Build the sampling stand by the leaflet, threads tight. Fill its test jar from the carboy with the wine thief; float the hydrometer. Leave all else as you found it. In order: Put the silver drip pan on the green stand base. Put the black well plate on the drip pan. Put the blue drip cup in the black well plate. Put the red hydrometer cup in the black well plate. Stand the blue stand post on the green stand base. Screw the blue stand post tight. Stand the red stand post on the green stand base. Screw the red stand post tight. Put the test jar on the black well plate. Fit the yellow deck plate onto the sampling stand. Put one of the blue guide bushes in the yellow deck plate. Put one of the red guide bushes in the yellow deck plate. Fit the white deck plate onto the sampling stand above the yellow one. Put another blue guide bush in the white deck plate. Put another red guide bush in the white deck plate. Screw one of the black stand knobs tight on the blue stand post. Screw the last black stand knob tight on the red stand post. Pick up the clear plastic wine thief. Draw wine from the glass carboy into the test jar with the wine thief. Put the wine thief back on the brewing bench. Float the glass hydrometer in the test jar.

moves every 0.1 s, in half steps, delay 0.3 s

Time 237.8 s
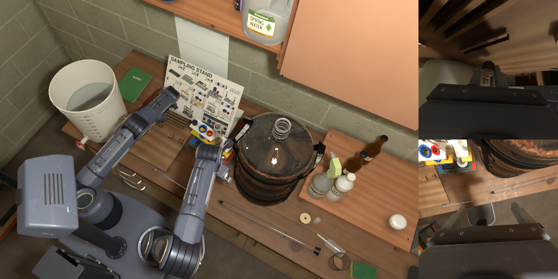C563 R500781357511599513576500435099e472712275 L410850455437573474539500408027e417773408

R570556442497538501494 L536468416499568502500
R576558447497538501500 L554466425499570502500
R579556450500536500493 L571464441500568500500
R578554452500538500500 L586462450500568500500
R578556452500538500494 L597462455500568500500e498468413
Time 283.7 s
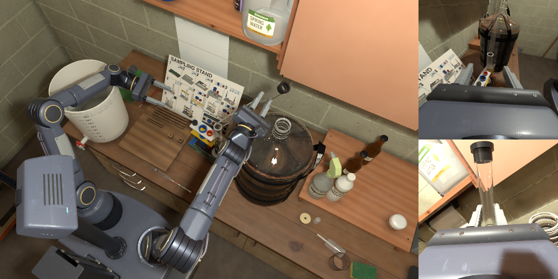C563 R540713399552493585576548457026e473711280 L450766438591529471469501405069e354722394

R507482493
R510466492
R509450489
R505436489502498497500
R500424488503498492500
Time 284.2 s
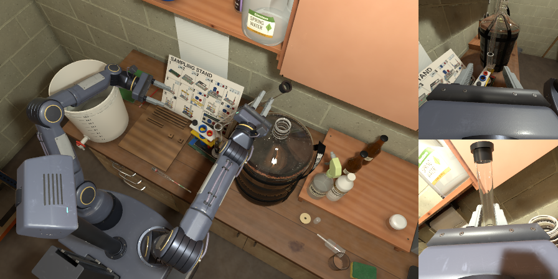C563 R541711398552494585576549457026e473711279 L450766438591529471469501405069e354722394

R494408484505498484500
R486392477507500478500
R481386474506500475500
R481386474505500477500
R481388474505502477500
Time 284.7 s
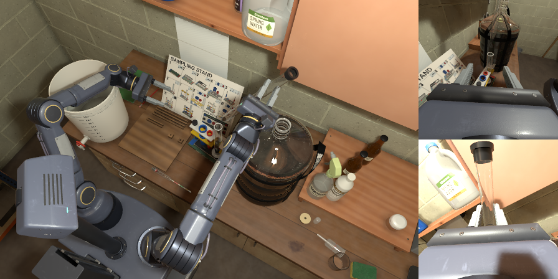C563 R542691396549487586581543460026e473711279 L450766438591529471469501405069e354722394

R482388472503504476500
R486390470495506473500
R485392467488508471500
R487390464484512469500
R493398462486516470500
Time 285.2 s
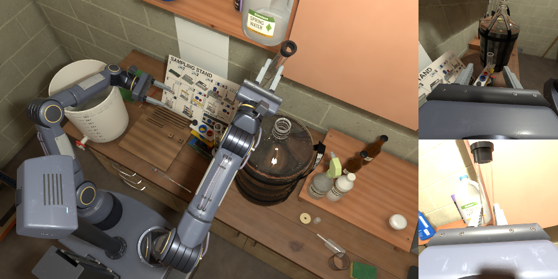C563 R538660389547475585588524459026e473711279 L450766438591529471469501405069e354722394

R507424462490516479500
R524456463494514487500
R530480467499512494500
R529494476501508498500
R521498482
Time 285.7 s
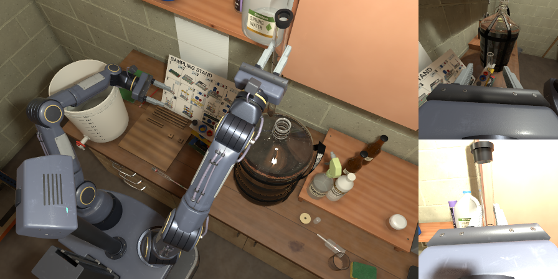C563 R538636380551475582585497447026e474710292 L449766438591529471469501405069e354722394

R512500489502502501500
R504500493
R500498496
hold
hold
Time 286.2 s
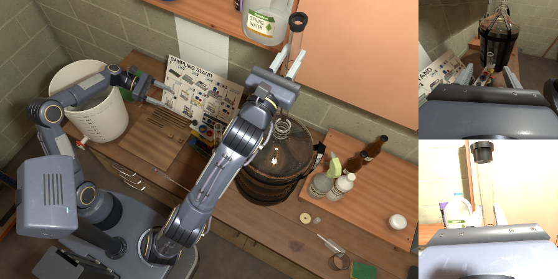C563 R544635375555474580582496443026e475711294 L450766438591529471469501405069e354722394

hold
hold
hold
hold
hold
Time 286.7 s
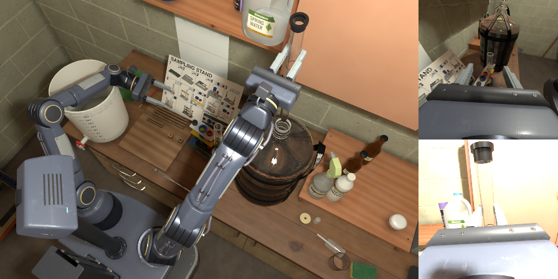C563 R544635375555474580582496442026e475711295 L450766438591529471469501405069e354722394

hold
hold
R498500496
hold
hold
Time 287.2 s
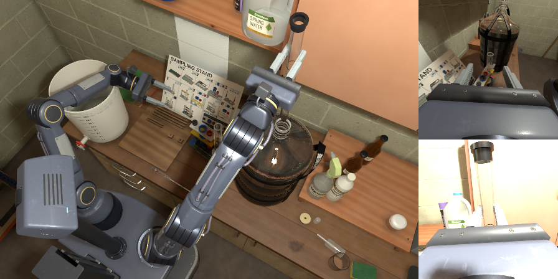C563 R544635375555474580582496442026e475711295 L450766438591529471469501405069e354722394

R498498496
hold
R499500497
R504506500497502501500
R512514507496502502500
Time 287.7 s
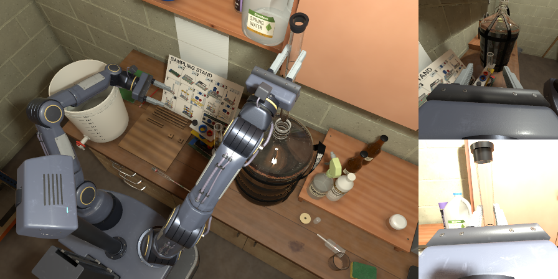C563 R544635375555474580582496442026e475711294 L450766438591529471469501405069e354722394

R516522515495502504500
R522530518494500506500
R522536518496500507500
R519538515496500507500
R514542509495498504500
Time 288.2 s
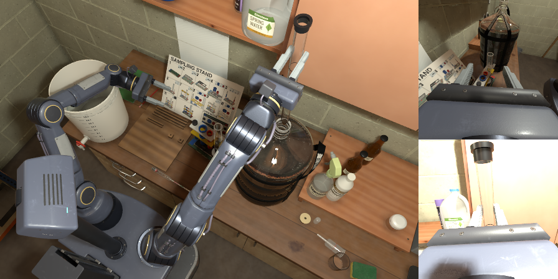C563 R548640378556479580581496442026e477711296 L450766438591529471469501405069e354722394

R508548505
R503554502499498502500
R500558500
R500564500
R502572501
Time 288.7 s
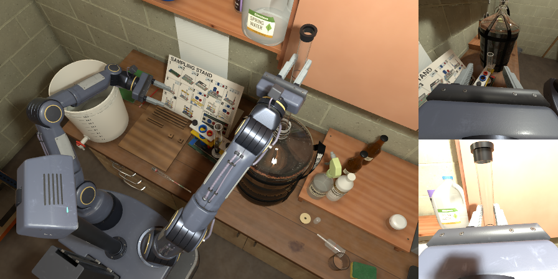C563 R552652381556483581582497443026e476711292 L450766438591529471469501405069e354722394

R504578500500502500500
R506584502500504500500
R505590503499506502500
R505594503499506502500
R505594503500506500500
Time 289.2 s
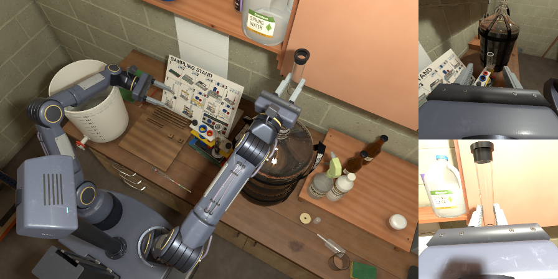C563 R553671382557483581582497442026e474711280 L450766438591529471469501405069e354722394

R505592503500508500500
R506592502499508502500
R506592502499508502500
R506590502500508500500
R508590503500508500500
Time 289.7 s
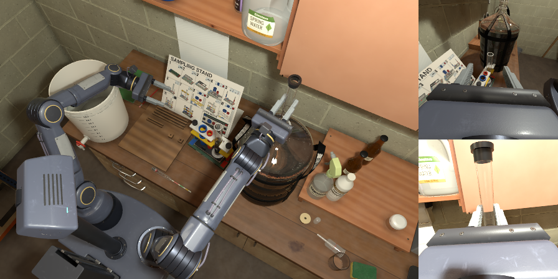C563 R555698383562483577578498437027e472712275 L450766438591529471469501405069e354722394

R505576503501508503500
R502554501501506503500
R501530498
hold
hold
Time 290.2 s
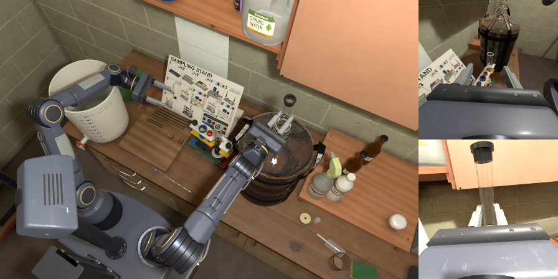C563 R557720385567483572573499432027e474711279 L450766438591529471469501405069e354722394

hold
hold
hold
R497498501
hold
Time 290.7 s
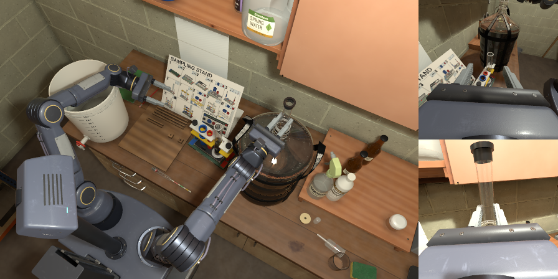C563 R557723385568484572572499431027e474711280 L450766438591529471469501405069e354722394

hold
hold
hold
hold
hold
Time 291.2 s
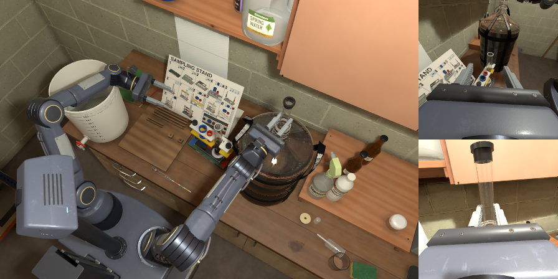C563 R557723385568484572573499431027e474711281 L450766438591529471469501405069e354722394

hold
hold
hold
hold
hold
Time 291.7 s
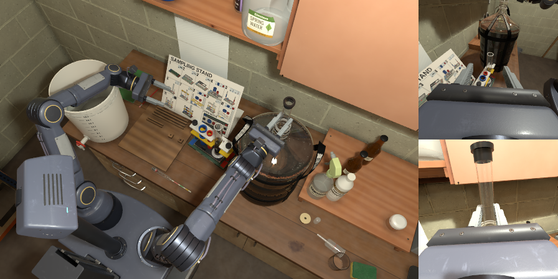C563 R557723385568484572573499431027e474711281 L450766438591529471469501405069e354722394

hold
hold
hold
hold
hold
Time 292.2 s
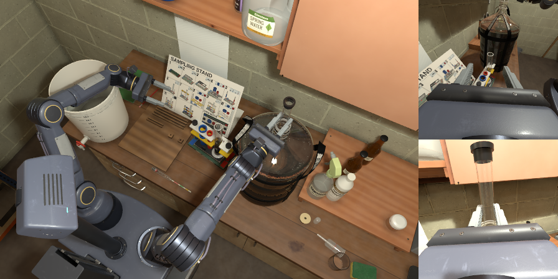C563 R557723385568484572573499431027e474711281 L450766438591529471469501405069e354722394

hold
hold
hold
hold
hold
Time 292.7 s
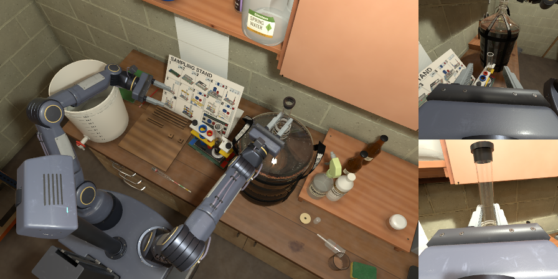C563 R557723385568484572573499431027e474711281 L450766438591529471469501405069e354722394

hold
hold
hold
hold
hold
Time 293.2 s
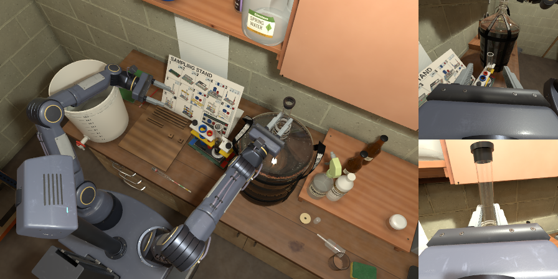C563 R557723385568484572573499431027e474711281 L450766438591529471469501405069e354722394

hold
hold
hold
hold
R498470496
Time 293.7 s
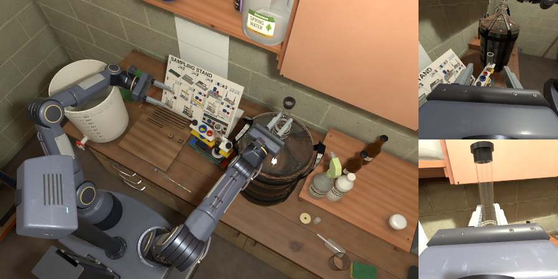C563 R557723385568484572573499431027e474711281 L450766438591529471469501405069e354722394

R494442494501496498500
R490422494501492498500
R490410494499492497500
R490404494499492497500
R490402494501492498500
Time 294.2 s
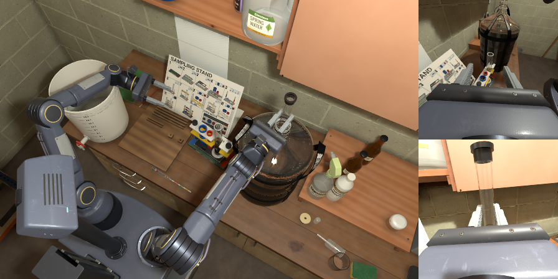C563 R557715385566484573574499433027e474711279 L450766438591529471469501405069e354722394

R490414494503492499500
R489422495502494497500
R489426495502494497500
R490418494501494498500
R487406494500494500500
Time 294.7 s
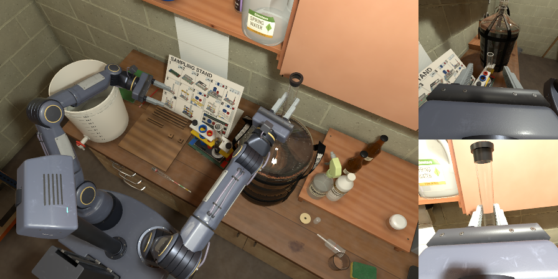C563 R555691383560484578579498439027e472712275 L450766438591529471469501405069e354722394

R489406495501496498500
R490408494501496498500
R490414494e521502534
R493422493503498499500
R498430492
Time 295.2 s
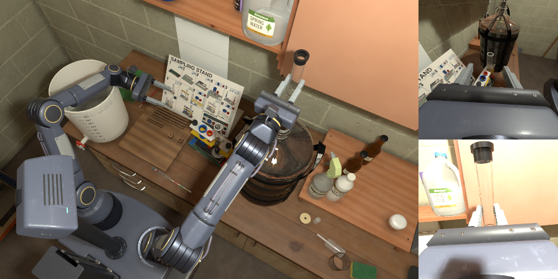C563 R553668382556484581582497442027e474711280 L450766438591529471469501405069e354722394

R492436495504500498500
R490442494505502496500
R486444489505502496500
R480452483506500494500
R476458478507498493500
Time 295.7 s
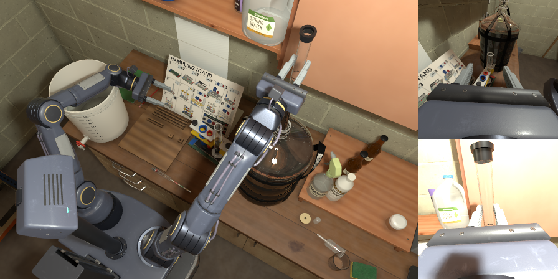C563 R552649381556484581582497443027e479712290 L450766438591529471469501405069e354722394

R473460476505498492500
R471466479507496493500
R471474489509492496500
R472490506512488503500
R474524538516482515500
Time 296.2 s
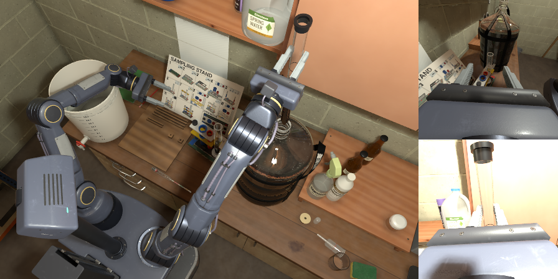C563 R546638377554477581582495444027e479712295 L450766438591529471469501405069e354722394

R480560558518478523500
R491590549512484526500
R500606531504492524500
R503614521499496523500
R505616522498498525500
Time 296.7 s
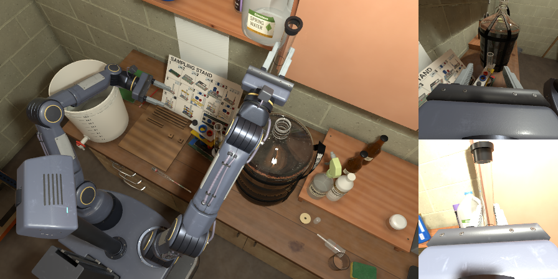C563 R540645385545470584589513457027e478712288 L450766438591529471469501405069e354722394

R506616525497498527500
R506614525497498527500
R505614522497500527500
R505602518498500522500
R502568511496500514500
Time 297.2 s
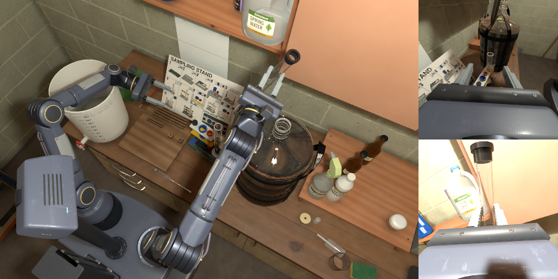C563 R542676393548481586585535460027e474711279 L450766438591529471469501405069e354722394

R502536504497500508500
R500524500498500506500
R500524500498500506500
R499522502500502504500
R499522502500502504500
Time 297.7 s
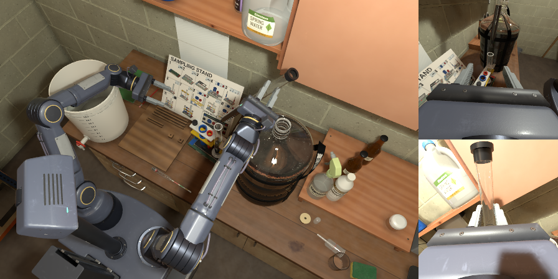C563 R543696397550490586579546459027e474711279 L450766438591529471469501405069e354722394

R497524501
R498520499499502502500e494496506
R498514499e494496506
R496510500e494498506
hold
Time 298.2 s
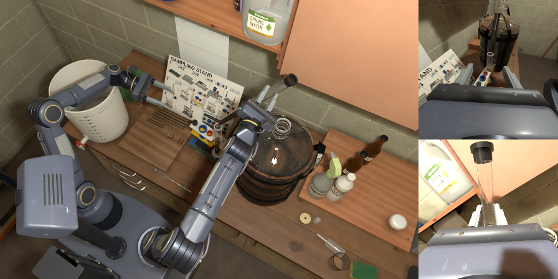C563 R543704397551493586577548458027e474711279 L450766438591529471469501405069e354722394

R498500496
R500500496
hold
hold
hold
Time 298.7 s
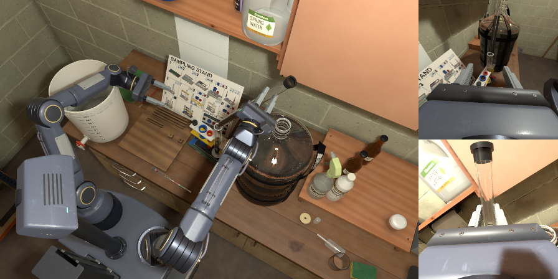C563 R543705397551493586577548458027e473711279 L450766438591529471469501405069e354722394

R497496498502500501500
hold
hold
hold
hold
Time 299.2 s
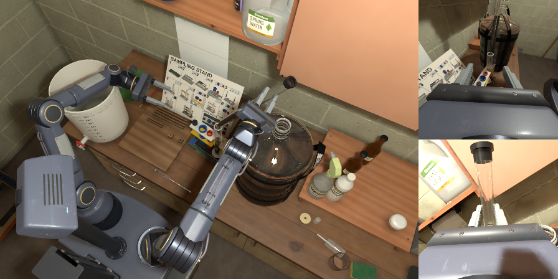C563 R543705398551493585577548458027e473711279 L450766438591529471469501405069e354722394

R498498496
hold
hold
hold
hold
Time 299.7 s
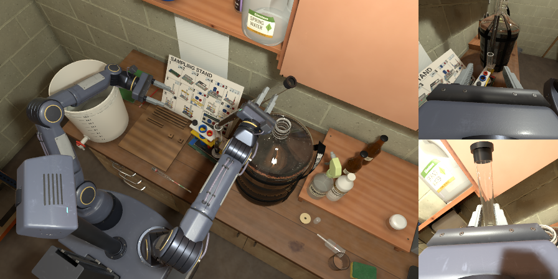C563 R543705397551493585577548458027e473711279 L450766438591529471469501405069e354722394

hold
hold
hold
R495506497
R492512497
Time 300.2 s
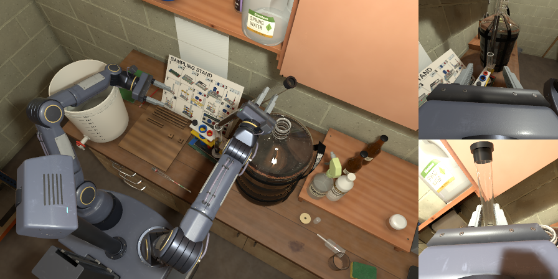C563 R543705397551493585577548458027e473711279 L450766438591529471469501405069e354722394

R491516499
R490516501
R493512500
R494508501499502502500
R496506500
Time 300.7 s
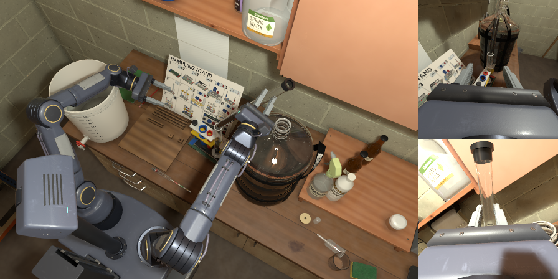C563 R542709398551493585577548458027e473711279 L450766438591529471469501405069e354722394

R493504500
R494504498
R494504498
R494504498
R494504498
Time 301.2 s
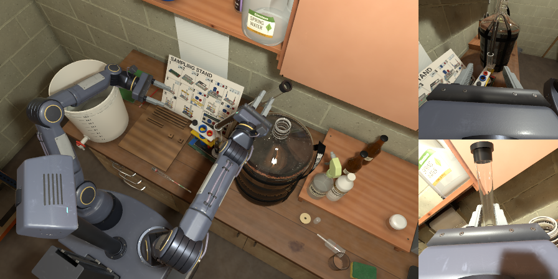C563 R541711398552493585576548457027e473711279 L450766438591529471469501405069e354722394

R496504500
R496504500
R494502498
R494502498
R497500498
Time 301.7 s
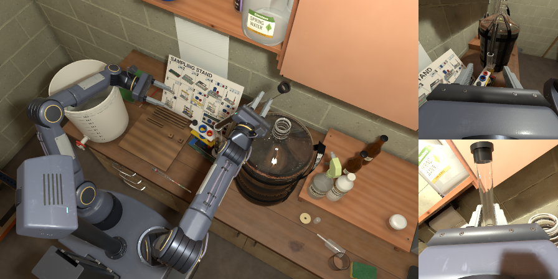C563 R540713399552493585576548457027e473711279 L450766438591529471469501405069e354722394

hold
hold
hold
hold
hold
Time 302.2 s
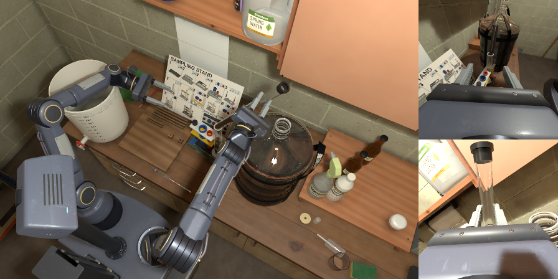C563 R540714399552493585576548457027e473711279 L450766438591529471469501405069e354722394

hold
hold
hold
R497498498
R497500498
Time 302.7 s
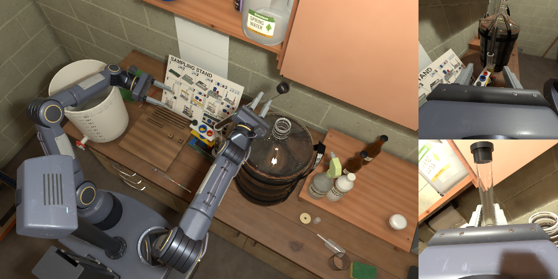C563 R540714399552493585576548457027e473711279 L450766438591529471469501405069e354722394

R496500500
R496500500503498502500
R497500498
R498498496501500503500
R497496498
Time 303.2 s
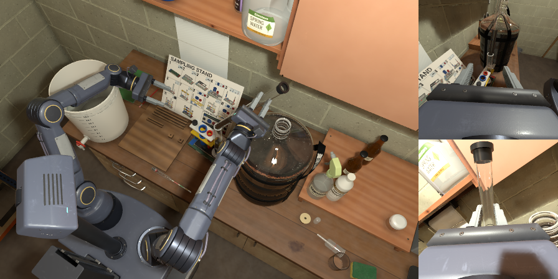C563 R540714399552493585576548457027e473711280 L450766438591529471469501405069e354722394

hold
hold
hold
hold
hold
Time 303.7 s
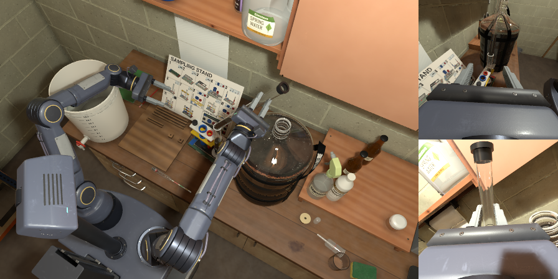C563 R540714399552494585576549457027e473711280 L450766438591529471469501405069e354722394

hold
hold
hold
L506526475503504514497
L514556452506508528493
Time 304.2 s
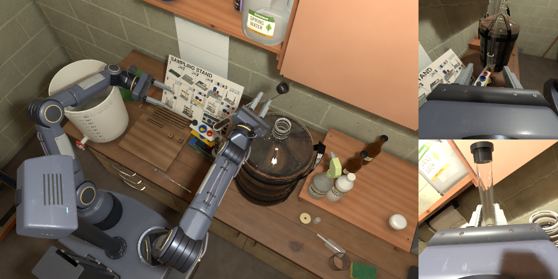C563 R540714399552494585576549457027e473711280 L450766438591529471469501405069e354722394

L522576436511510538500
L524588425514512545489
L524594421514514549500
L522594424514512549494
L521594421515512547500
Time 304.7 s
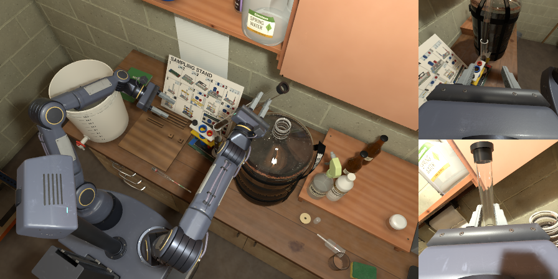C563 R540714399552494585576549457027e473711280 L453779427580550468463499407057e357720392

L518588424517512544491
L519590422518512542500
R497498498 L519590422520512539492
L515586424523510536500e592502459
L512586420521510534494
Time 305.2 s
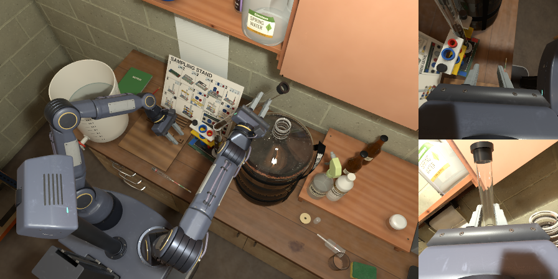C563 R540714399552494585576549457027e473711280 L459805406546583470454494411042e371718388

L512584418521508530500
L508580420521506523493
L506580416521506523500
L504578419519506522500
L503566438516506515500
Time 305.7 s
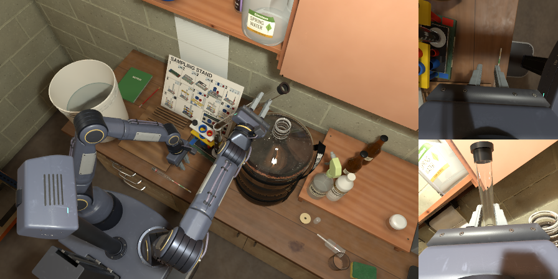C563 R540714399552494585576549457027e473711280 L464829385516598486448496415021e396720377

L501550461511504509500
L498536480
L499524494502500501497
L498514499
L498506499
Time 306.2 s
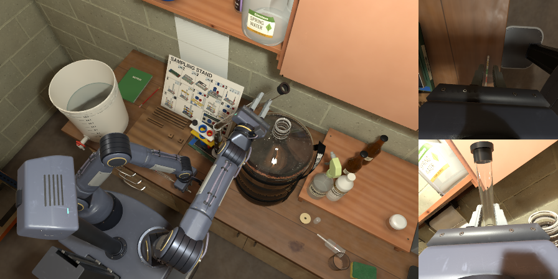C563 R540714399552493585576549457027e473711280 L465847368500600500444500417021e416727360

hold
L496500500
hold
hold
hold
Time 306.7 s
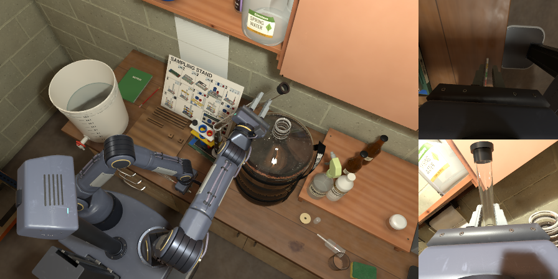C563 R540714399552493585576549457026e473711280 L465850368500600500445500417018e419729359

hold
hold
L497498501
hold
hold
